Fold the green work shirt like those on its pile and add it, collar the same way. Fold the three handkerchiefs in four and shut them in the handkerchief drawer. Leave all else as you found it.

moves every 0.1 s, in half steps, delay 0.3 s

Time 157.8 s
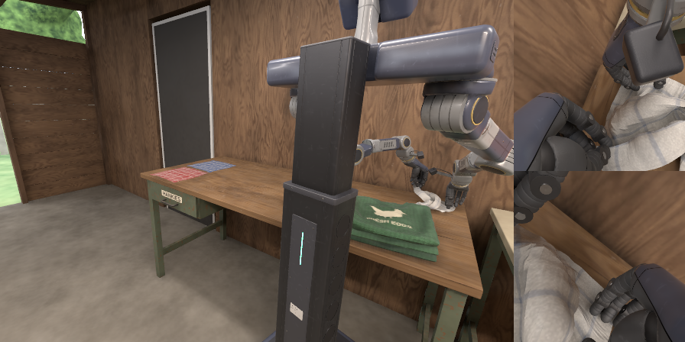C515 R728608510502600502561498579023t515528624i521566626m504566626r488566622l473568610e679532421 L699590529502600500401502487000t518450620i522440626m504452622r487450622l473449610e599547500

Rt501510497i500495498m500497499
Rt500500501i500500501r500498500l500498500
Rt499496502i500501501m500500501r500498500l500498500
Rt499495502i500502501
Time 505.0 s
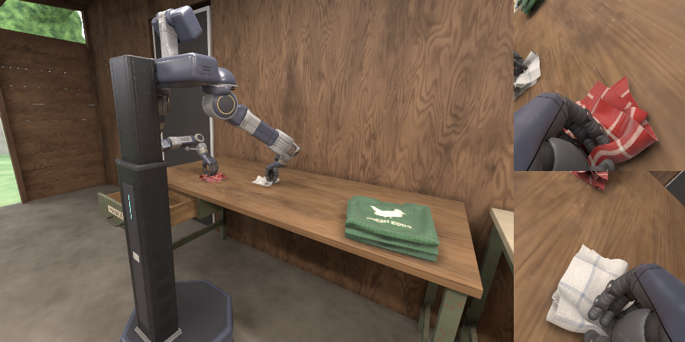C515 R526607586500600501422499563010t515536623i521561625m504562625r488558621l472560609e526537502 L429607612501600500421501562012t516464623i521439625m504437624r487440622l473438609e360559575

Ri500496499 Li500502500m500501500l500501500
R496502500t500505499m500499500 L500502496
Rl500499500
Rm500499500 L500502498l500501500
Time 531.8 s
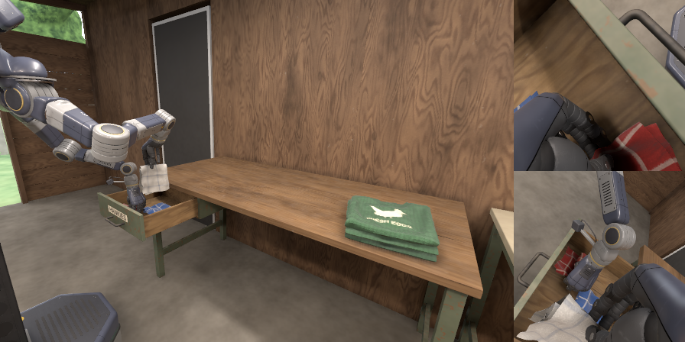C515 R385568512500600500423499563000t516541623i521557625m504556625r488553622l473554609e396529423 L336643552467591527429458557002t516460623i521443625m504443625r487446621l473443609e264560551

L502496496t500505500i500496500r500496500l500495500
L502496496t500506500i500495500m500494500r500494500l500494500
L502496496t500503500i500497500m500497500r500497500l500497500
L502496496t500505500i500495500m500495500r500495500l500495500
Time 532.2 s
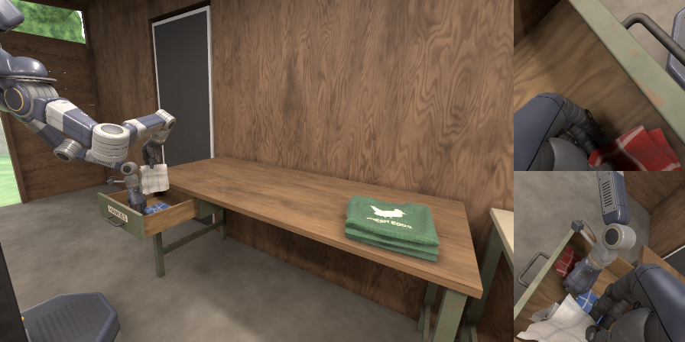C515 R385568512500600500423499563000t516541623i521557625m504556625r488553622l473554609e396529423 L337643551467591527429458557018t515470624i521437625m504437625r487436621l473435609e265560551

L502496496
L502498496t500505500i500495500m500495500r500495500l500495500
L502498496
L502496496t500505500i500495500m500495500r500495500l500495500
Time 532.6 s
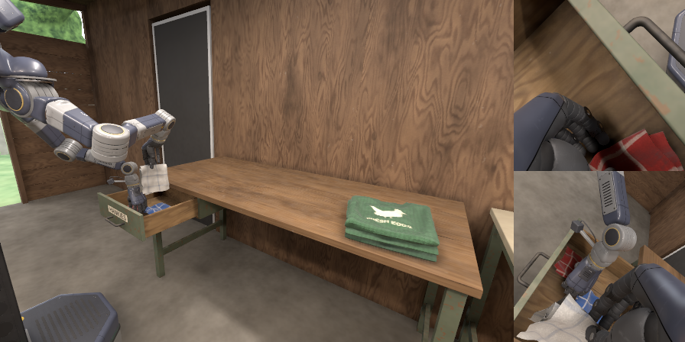C515 R385568512500600500423499563000t516541623i521557625m504556625r488553622l473554609e396529423 L338642550467591527429458557030t515475624i521431625m504431625r487430621l473429609e265560551

L500494498
L500484498
L498474498
L498470500
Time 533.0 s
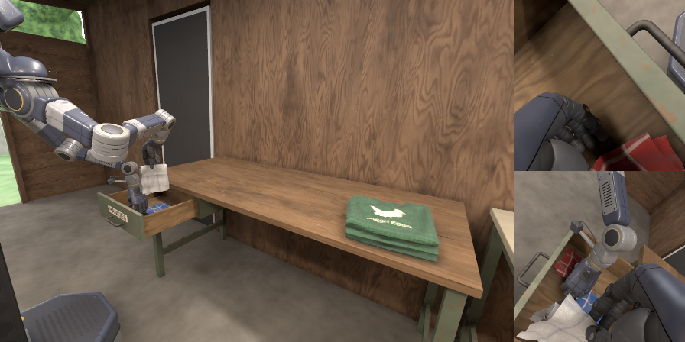C515 R385568512500600500423499563000t516541623i521557625m504556625r488553622l473554609e396529423 L339642550467591527429458557039t515480624i521426625m504426626r487426621l473424609e266560551

L498468500
L498468500
L496468504
L485466515494500494500e471498513
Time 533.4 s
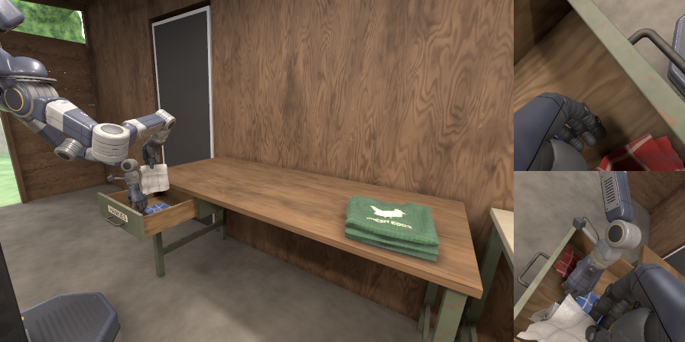C515 R385568512500600500423499563000t516541623i521557625m504556625r488553622l473554609e396529423 L339636549467591527429458557042t515481624i521425625m504425626r487424621l473422609e265559552

L473464525489500486500e448504510
L467464531487500483500
L467464533487500483500
L469464533487500483500
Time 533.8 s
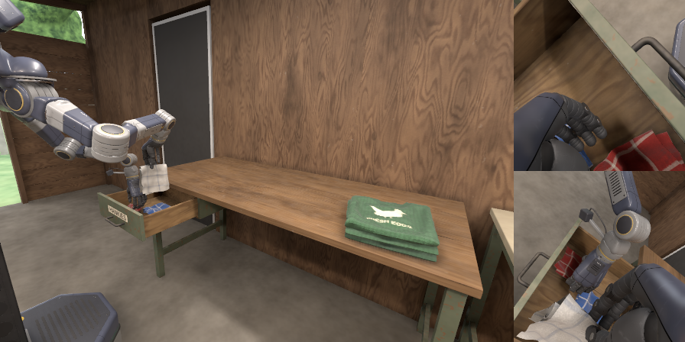C515 R385568512499600501423499563000t516541623i521557625m504556625r488553622l473554609e396529423 L337628552472593523427464558042t515481624i521425625m504425626r487424621l473422609e258560554

L469464533487500483500
L469464531487500483500
L471466529487500485500
L481478519492500492500
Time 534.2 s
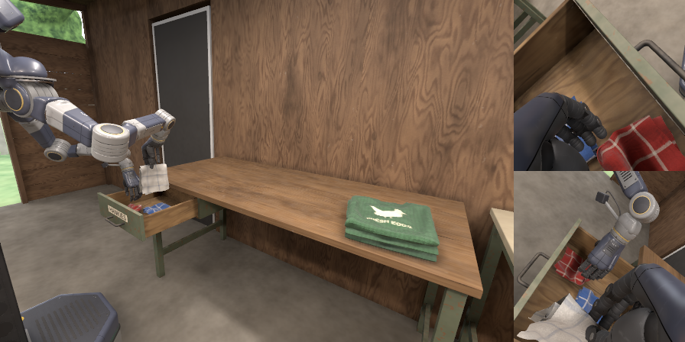C515 R385568512500600501423499563000t516541623i521557625m504556625r488553622l473554609e396529423 L330620559485598513424480561042t515481624i521425625m504425626r487424621l473422609e246561552

hold
L498500500500500500500
hold
hold
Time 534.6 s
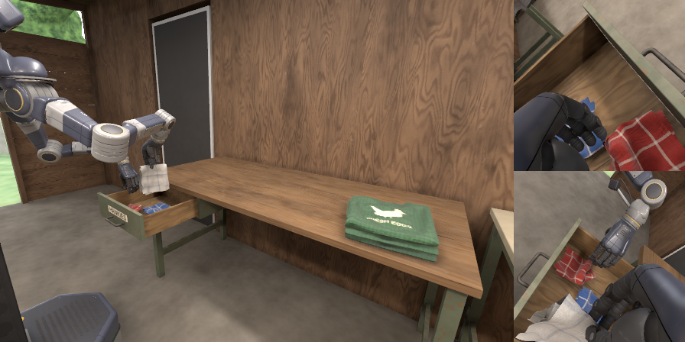C515 R385568512500600500423499563000t516541623i521557625m504556625r488553622l473554609e396529423 L327616563492599507422489562042t515481624i521425625m504425626r487424621l473422609e241562551

hold
hold
hold
hold
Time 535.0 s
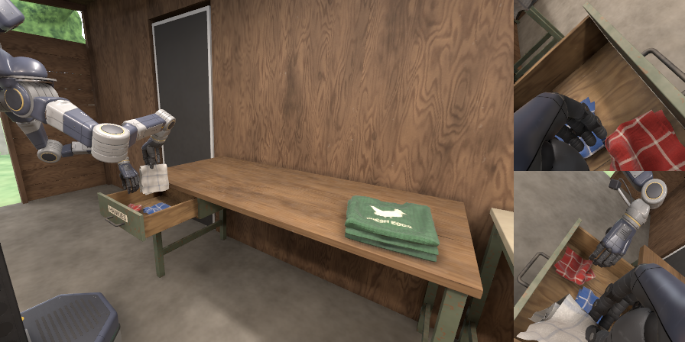C515 R385568512500600500423499563000t516541623i521557625m504556625r488553622l473554609e396529423 L327616563492599507422489562042t515481624i521425625m504425626r487424621l473422609e241562551

hold
hold
L502508508502500504500t500497500i500501500m500501500r500503500l500502500
L505518518506500506500t501493499i500503499m500502499r500505500l500505500
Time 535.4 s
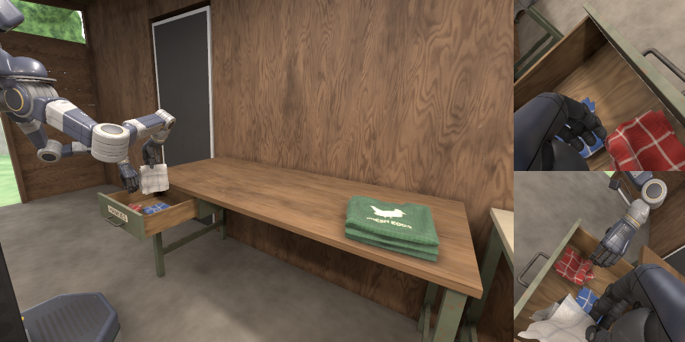C515 R385568512500600500423499563000t516541623i521557625m504556625r488553622l473554609e396529423 L327616563492599507422489562042t515481624i521425625m504425626r487424621l473422609e242562551

L507522522508500508500t500496500i500505500m500505500
L507522520508500508500t500497500m500505500r500505500l500505500
L507522520506500508500t500498501i500503501m500505501l500504500
L505522520506500508500t500497500i500504500m500505500r500505500l500505500
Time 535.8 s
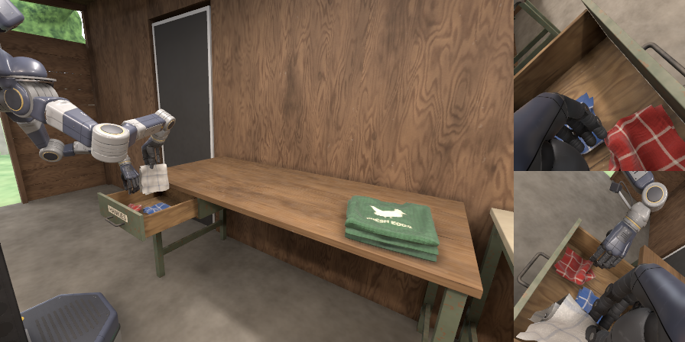C515 R385568512500600500423499563000t516541623i521557625m504556625r488553622l473554609e396529423 L328619567487599510423484562034t515476624i521428625m504427625r487429621l473427609e245560554

L505520522508500508500t500497500i500505500m500505500
L507520522508500508500t500496500i500506500m500506500r500505500l500505500
L507522522508500506500i500505500
L507522518508500506500t500496500i500505500m500504500r500504500l500503500
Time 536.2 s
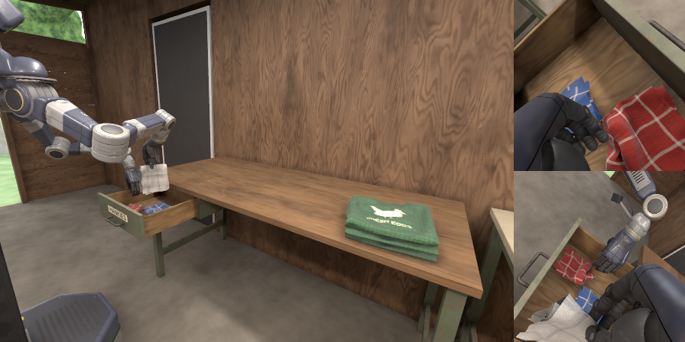C515 R385568512500600500423499563000t516541623i521557625m504556625r488553622l473554609e396529423 L329624572480597515425476561026t515474624i521433625m504434626r487434621l473432609e250558557

L505524514506500506500t500496500r500502500
L504528510504500504500t500497499i500502499m500502499r500502500l500502500
L502530506504500504500t500498500i500501500
L502528506504500504500t500498500i500502500m500502500r500502500l500502500
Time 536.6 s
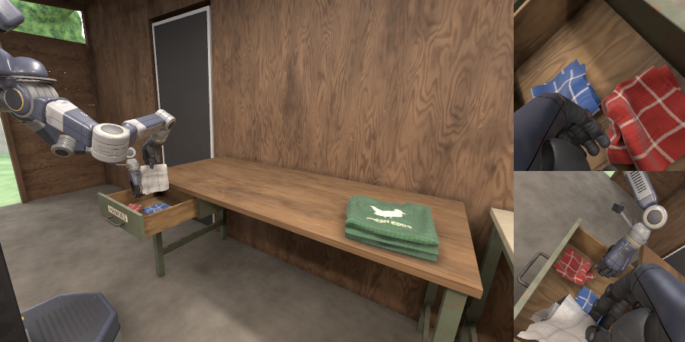C515 R385568512500600500423499563000t516541623i521557625m504556625r488553622l473554609e396529423 L331629576476595519426469559017t515470624i521438626m504438626r487438621l473436609e256556559

L504528506504500504500t500494498i500504499m500502499
L504528506504500504500t499500500i500501500m501500500
L500526502504500502500t500497500i500502500m500501500
L498524500t500501502i500499501m500500501
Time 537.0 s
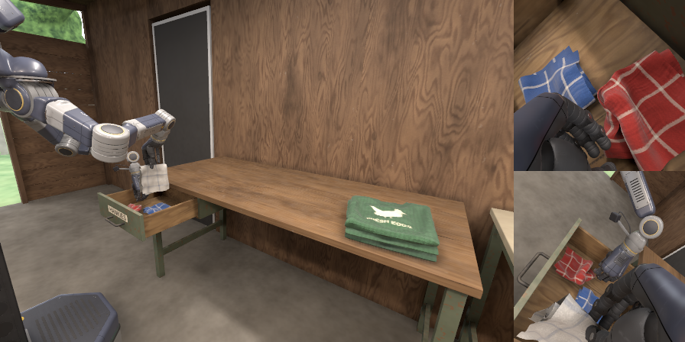C515 R385568512500600500423499563000t516541623i521557625m504556625r488553622l473554609e396529423 L332636578472593522427464558009t516466624i521442625m504441625r487440621l473438609e262555558

L498522498t500499500i500501500m500501500
L498518500t500501500i500499500m500499500
L498514500m500499500
L498508500
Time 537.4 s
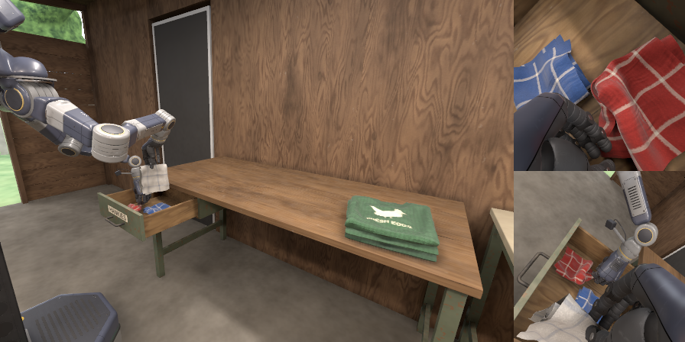C515 R385568512500600500423499563000t516541623i521557625m504556625r488553622l473554609e396529423 L332641579470593524428462558008t515465624i521442625m504441625r487441621l473438609e265555557

L494504500
L488502502
L484502505i500497501
L482502505e492498508
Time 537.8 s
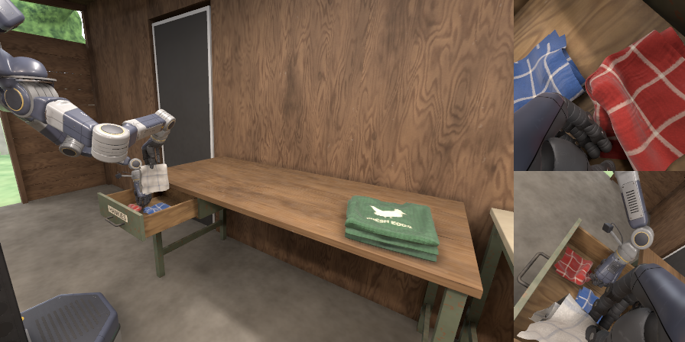C515 R385568512500600501423499563000t516541623i521557625m504556625r488553622l473554609e396529423 L332644579471593524428462558008t515465624i521443625m504441625r487441621l473438609e266555557

L482502505
L482502503i500496501
L482502503
L482502503m500500501
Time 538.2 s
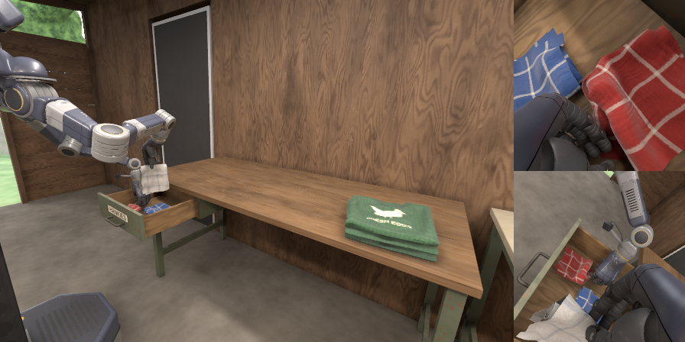C515 R385568512500600501423499563000t516541623i521557625m504556625r488553622l473554609e396529423 L330644580471593524427463558009t515465624i521443625m504441625r487441621l473438609e264555558

L482502505i501496502
L482502505
L484504503
L484504503
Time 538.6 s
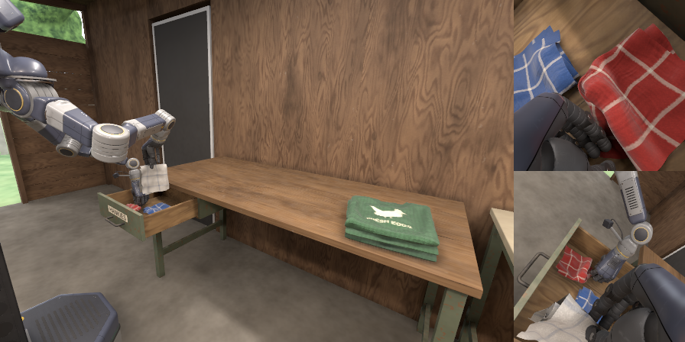C515 R385568512500600501423499563000t516541623i521557625m504556625r488553622l473554609e396529423 L327644581471593523427463558009t515465624i521442625m504441626r487441621l473438609e261556558

L486504501i500496501m500500499
L490502500
L494494502
L498484502
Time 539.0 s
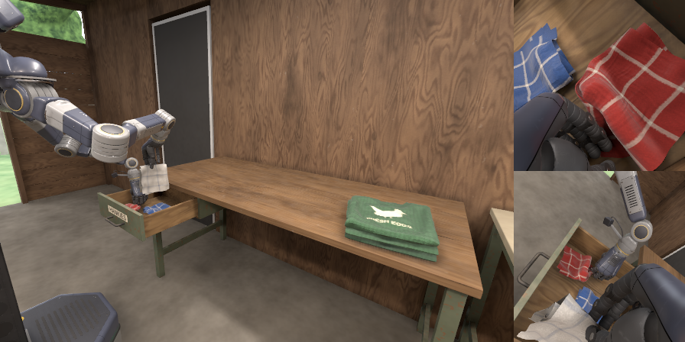C515 R385568512500600501423499563000t516541623i521557625m504556625r488553622l473554609e396529423 L325644582471593524427463558009t515465624i521442626m504441626r487441621l473438609e259556558

L504470502
L508458502i500502499
L510448494
L512446488t500503500i500500499m500497500r500497500l500498500
